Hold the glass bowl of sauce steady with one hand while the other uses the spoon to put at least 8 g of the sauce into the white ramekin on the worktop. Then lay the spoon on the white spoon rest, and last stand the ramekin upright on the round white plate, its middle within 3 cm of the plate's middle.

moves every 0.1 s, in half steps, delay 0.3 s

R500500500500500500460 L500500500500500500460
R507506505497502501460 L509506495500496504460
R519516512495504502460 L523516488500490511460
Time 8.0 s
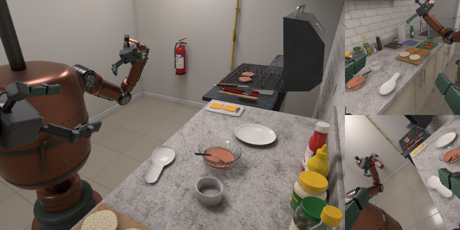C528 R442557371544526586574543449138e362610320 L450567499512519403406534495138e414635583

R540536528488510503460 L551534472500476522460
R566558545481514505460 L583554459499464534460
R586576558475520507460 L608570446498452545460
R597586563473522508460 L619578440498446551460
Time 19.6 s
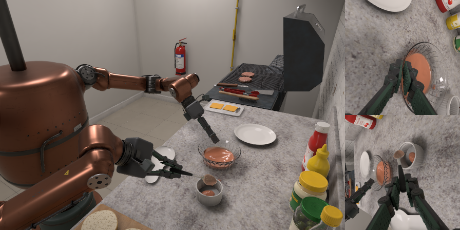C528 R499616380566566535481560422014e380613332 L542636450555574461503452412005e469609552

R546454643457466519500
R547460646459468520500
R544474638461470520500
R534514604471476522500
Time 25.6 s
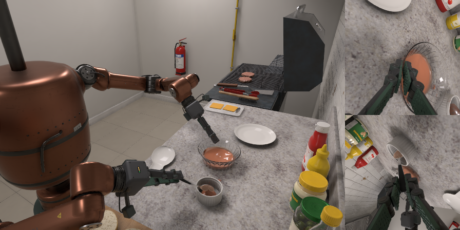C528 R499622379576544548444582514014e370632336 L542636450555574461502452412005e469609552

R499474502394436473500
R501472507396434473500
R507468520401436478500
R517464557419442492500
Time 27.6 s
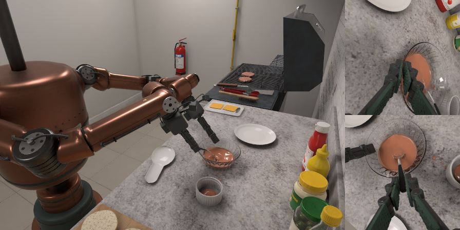C528 R519626422552583518525505403014e415586364 L542636450555574461502452412005e469609552

R473502491523498421500
R466502477516500446500
R462500456509502473500
R453496421502506496500
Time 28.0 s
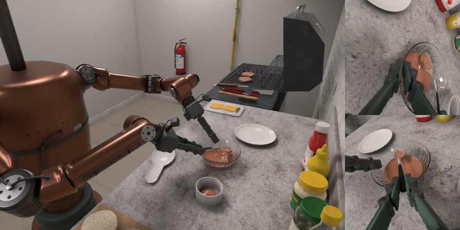C528 R521629423582549527528506404014e402607351 L542636450555574461502452412005e469609552

R440502394498506504500e429490427
R430502377500508506500e415482418
R428500372499508508500e409474418
R427500374499510508500e408470424
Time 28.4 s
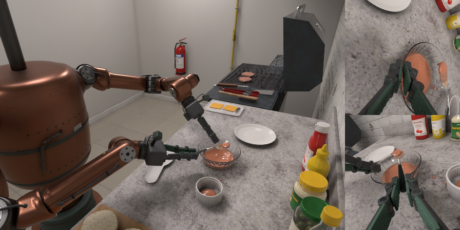C528 R513630414590533528527507404014e388621343 L542636450555574461502452412005e469609552

R430502377499510508500
R442502397500508506500
R457500423
R477498458499502502500
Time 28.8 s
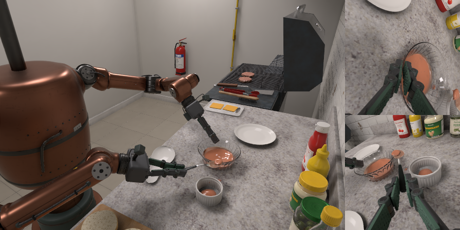C528 R501630391590537523522507403014e372618329 L542636450555574461502452412005e469609552

hold
R497500497
hold
hold
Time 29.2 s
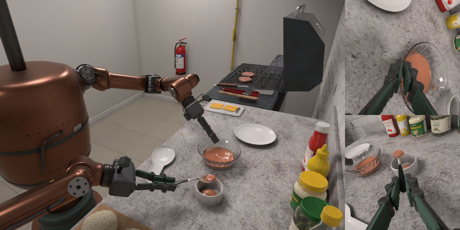C528 R494630379590540520519507402014e360613321 L542636450555574461502452412005e469609552

hold
R501500498
hold
R501502498
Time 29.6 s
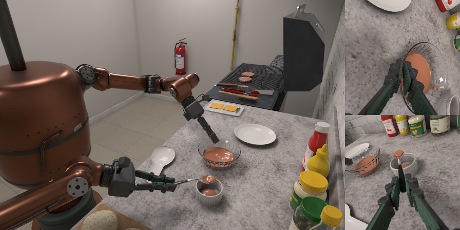C528 R494630378590540520519507402014e360613321 L542636450555574461502452412005e469609552

hold
hold
R500494506529510512500
R498490514561522526500e515518515
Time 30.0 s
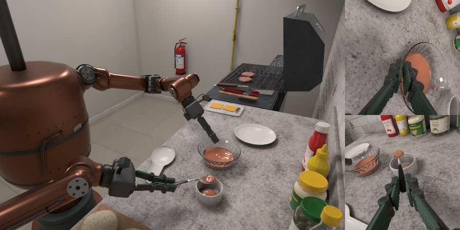C528 R494630378590540520519507402014e360613320 L542636450555574461502452412005e469609552

R500482520595534538500e523530523
R506478518609540544500
R510474513617542547500
R514474504620542549500
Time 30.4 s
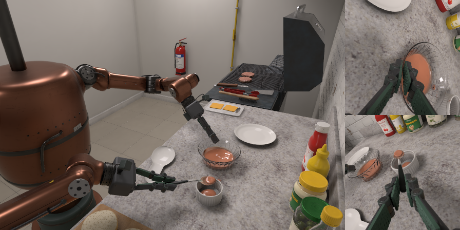C528 R494629380587544522510529405014e361615322 L542636450555574461502452412005e469609552

R515476495620542549500
R516480487619544546500
R517484481608540543500
R515492480591534536500
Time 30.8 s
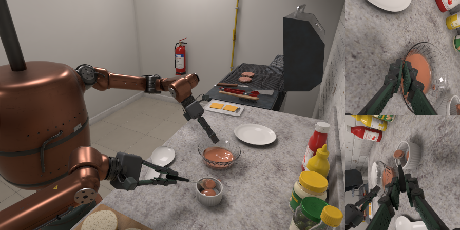C528 R495625382580549534472581449014e366621327 L542636450555574461502452412005e469609552

R511494485560522523500
hold
hold
hold
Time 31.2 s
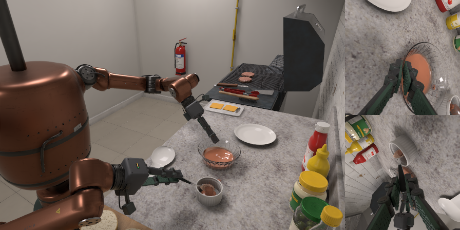C528 R498623379577544547445582514014e369628332 L542636450555574461502452412005e469609552

hold
hold
hold
hold
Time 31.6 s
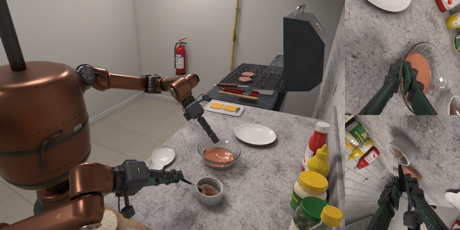C528 R499622378577542547444580521014e369629334 L542636450555574461502452412005e469609552

R499494502478486495500
R499488502453472487500
R499480502423454481500
R497478501406444475500
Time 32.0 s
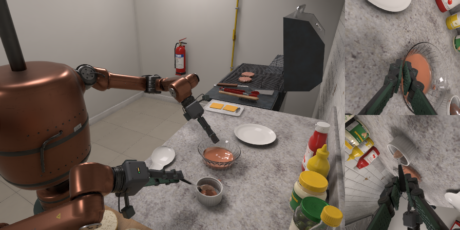C528 R499622378577542547444580521014e369629333 L542636450555574461502452412005e469609552

R497474501396436473500
R499474502394434473500
R502472510395434475500
R507472520403436478500
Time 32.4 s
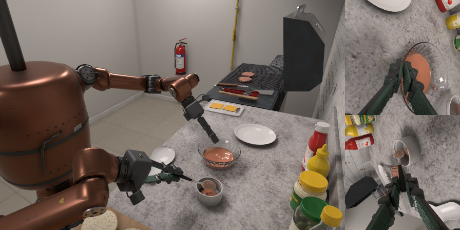C528 R498619379570555545456584468014e373620330 L542636450555574461502452412005e469609552

R517466557420444490500
R531460596438452504500
R542454631451462514500
R546454643455466518500
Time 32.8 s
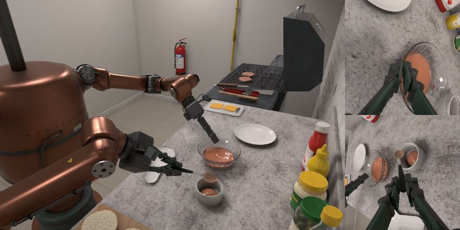C528 R499615381564570533491549413014e381603328 L542636450555574461502452412005e469609552

R547460646459468520500
R544474638463468521500
R536512604471476522500
R524552562480486522500
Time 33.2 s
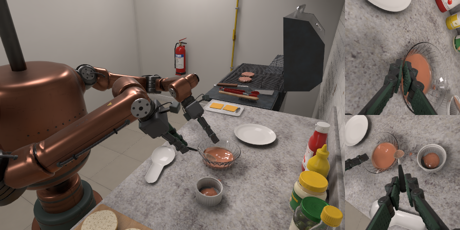C528 R505608400552581525510523403014e401585341 L542636450555574461502452412005e469609552

R515572521490496519500
R511572505
R521566502504500486500
R534568508510500461500e474588443
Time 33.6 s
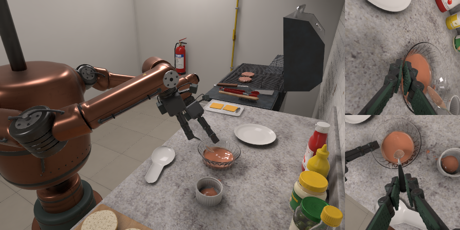C528 R512611420535593514524505403014e416572366 L542636450555574461502452412005e469609552

R544568510516500442500e456610419
R545560512521500435500e448618424
R529536508521500431500e435612418
R509512504523500425500
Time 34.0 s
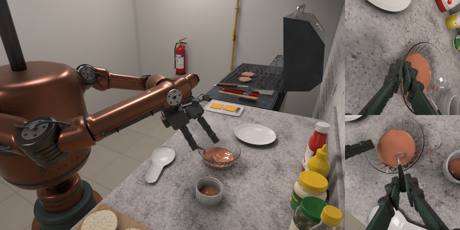C528 R517623421544589516525505403014e416579367 L542636450555574461502452412005e469609552

R488502497525500420500
R475502492524498423500
R466504477516500446500
R462500456
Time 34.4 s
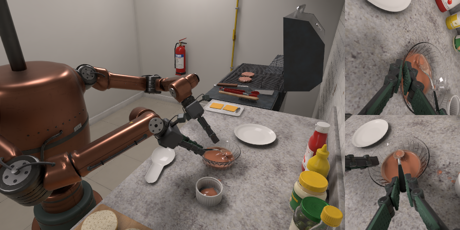C528 R522629423576560525527506404014e406599353 L542636450555574461502452412005e469609552

R452498423502506496500
R440500394498508506500e428488428
R430502377499508508500e415478418
R428500372500508506500e409470418
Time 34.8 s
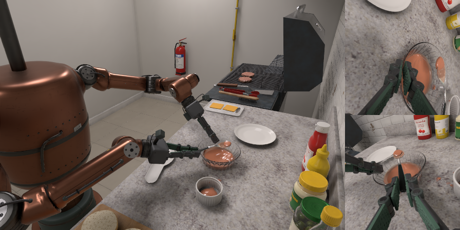C528 R516630418590532529528507404014e391618344 L542636450555574461502452412005e469609552

R427502374499508508500e405468423
R430502377499508508500e407464432
R442502397500508506500e420466447
R457500421500506504500e440472462
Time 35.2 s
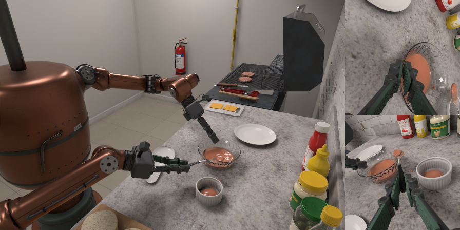C528 R504630397590536524523507403014e377616331 L542636450555574461502452412005e469609552

R475500457
hold
hold
hold
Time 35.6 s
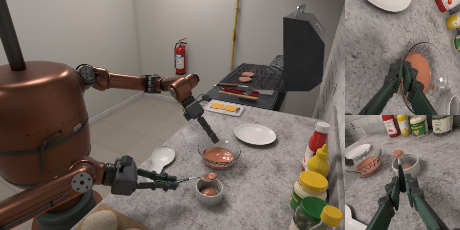C528 R494630379590539520519507402014e362610320 L542636450555574461502452412005e469609552

hold
hold
R500494506528510512500
R500490515559520525500
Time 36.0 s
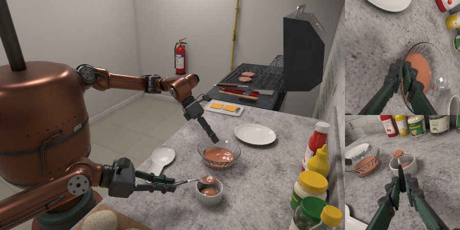C528 R494630378590540520518507402014e360609319 L542636450555574461502452412005e469609552

R502482520594532540500
R505480519609538544500e524534525
R508474512619542548500
R512474503620542549500
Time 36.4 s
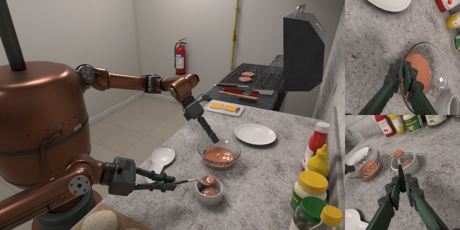C528 R494629379588542521513522403014e361611320 L542636450555574461502452412005e469609552

R516476494622542550500
R518480488619542548500
R519486482609538544500
R515490480593532537500
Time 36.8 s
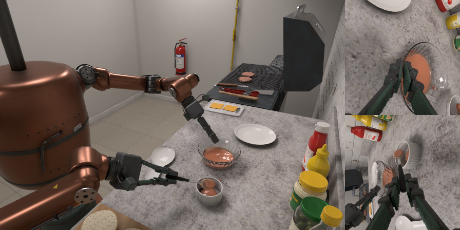C528 R495625382580549535472582449014e365617325 L542636450555574461502452412005e469609552

R509496484560522523500
hold
hold
hold
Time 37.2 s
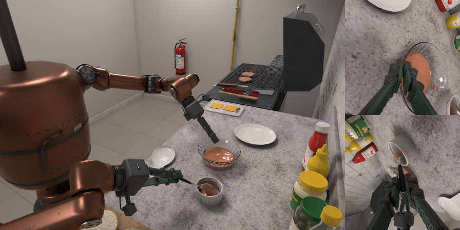C528 R498623379576543548445582515014e368624330 L542636450555574461502452412005e469609552

hold
hold
hold
hold
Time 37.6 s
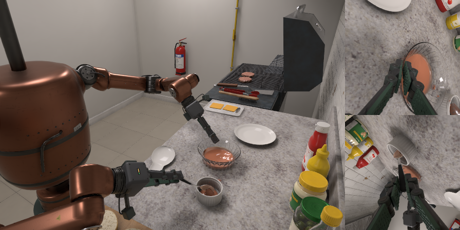C528 R498623378577542548443580521014e368626331 L542636450555574461502452412005e469609552

R500498500498498499500
R499494502482490492500
R497492503461478485500
R493486506430462475500
